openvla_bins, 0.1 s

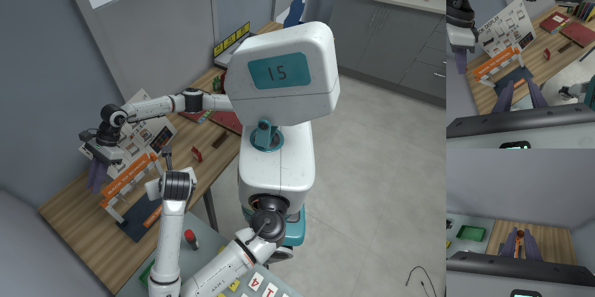R -434 130 802, -38 89 24, -80 -45 40, 20. L -182 105 774, -30 9 95, 89 -32 31, 38. Base. Camera 1012, -5 -61 -79

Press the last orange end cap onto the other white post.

126 134 132 128 128 127 1 128 128 128 128 128 128 76 128 128 128
